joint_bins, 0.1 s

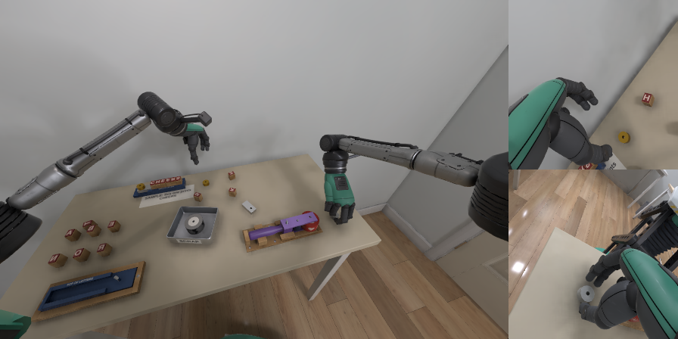R joints 95 21 -110 56 113 -106 -158, 508 -184 25, 0 -1 -100, -97 -22 0, 32, tips 15 24 124, 24 72 126, 6 71 125, -10 40 66, -21 39 59. L joints 63 56 -46 101 52 -77 35, 592 279 152, 0 1 -100, -100 -1 0, 63, tips 15 -8 125, 24 -85 125, 6 -86 126, -10 -40 66, -21 -39 59. Torso joints 229. Base. Camera 150 14 489, 75 13 -65, 16 -99 -2

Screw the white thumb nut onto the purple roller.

127 127 128 127 127 128 127 65 128 128 128 128 126 128 128 125 128 128 128 129 128 128 129 128 128 128 128 128 128 128 167 128 128 128 128 128 128 128 128 128 128 128 128 128 128 128 128 128 128 128
